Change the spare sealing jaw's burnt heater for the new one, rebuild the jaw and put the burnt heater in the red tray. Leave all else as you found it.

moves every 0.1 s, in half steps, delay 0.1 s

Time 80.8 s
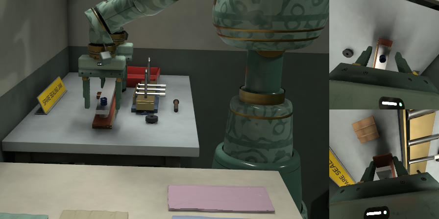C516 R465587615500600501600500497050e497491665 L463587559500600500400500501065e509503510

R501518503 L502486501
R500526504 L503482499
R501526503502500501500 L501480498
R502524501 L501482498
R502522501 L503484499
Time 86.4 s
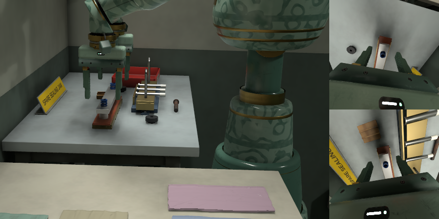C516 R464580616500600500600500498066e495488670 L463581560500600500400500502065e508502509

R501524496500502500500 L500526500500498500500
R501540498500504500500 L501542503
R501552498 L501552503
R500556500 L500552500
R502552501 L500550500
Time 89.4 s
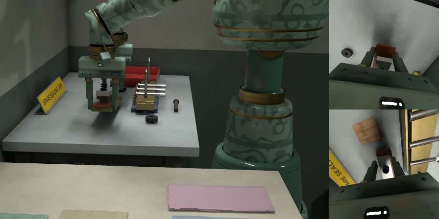C516 R464587616500600500600500496040e497491666 L463588560500600499400500501050e508504512

R502500501
hold
R502498501500500500534 L502492501500500500500
hold
hold
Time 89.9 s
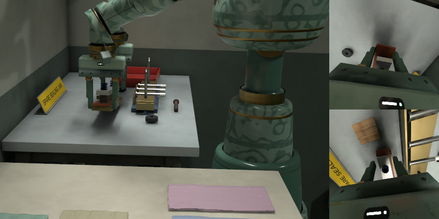C516 R464587615500600499600500496064e497491667 L463587560500600498400500501050e508504512

hold
hold
R501510498494500500500
R501526496483500500500
R504536495478500500500
R501538496476498501500
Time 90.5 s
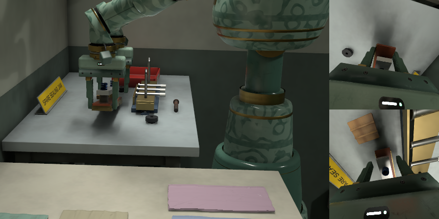C516 R464591615500600492600500496066e498493668 L463587560500600499400500501050e508504512

R501532496482498502500
R503524499491500501500
R503512499
hold
R500500500
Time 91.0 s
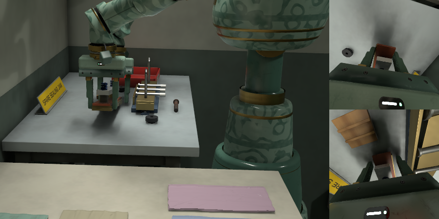C516 R464598614500598481600500497066e503499668 L463587560500600498400500501050e508504512

R500500500500500500460
R502498501500500500460
R502498501500500500460
R502498501500500500490
R502498501500500500490
R502498501500500500490
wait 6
R502496501
hold
hold
R504492501502500501500
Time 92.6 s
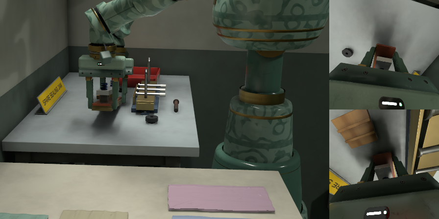C516 R464598614500598481600500497050e503499668 L463587560500600499400500501050e508504512

R504488501504500501500
R501482503508498501500
R501476503510498502500
R501472503513498501500
R501464503513498501500
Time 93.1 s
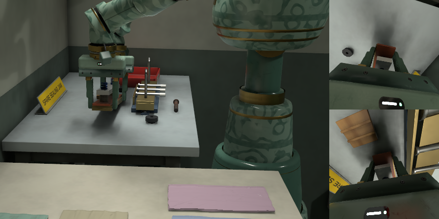C516 R465596615500599486600500496050e502498669 L463587560500600500400500502050e509504512

R501464503513498501500
R499466502511498500500
R502472501508500501500
R502476501506500500500
R502482501
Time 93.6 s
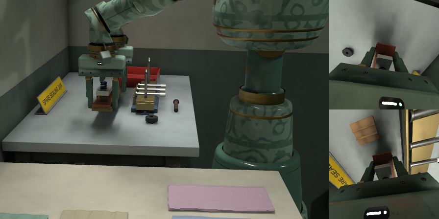C516 R465589616500600498600500497050e498493667 L463587560500600500400500502050e509504512

R500486500500498500500
R501488498
hold
hold
hold
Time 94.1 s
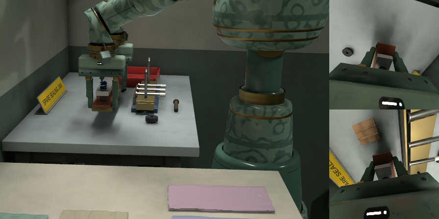C516 R465587616500600501600500497050e497492666 L463587560500600500400500501050e509504512

hold
Re516524508
Re531544514
R501490496e546564515
Re561584515
R504494501497500501500e555570508
R502494501e539548498
R501494498e540544490
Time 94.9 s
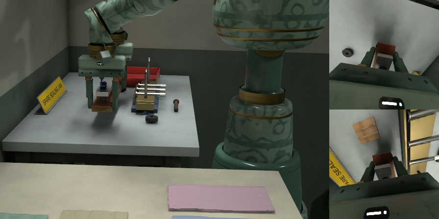C516 R465587616501600501600499497050e506504668 L463587560500600498400500501050e508504512

Re541542483
R501492496e543540478
Re542536473
Re542532469
R501492496e540530464
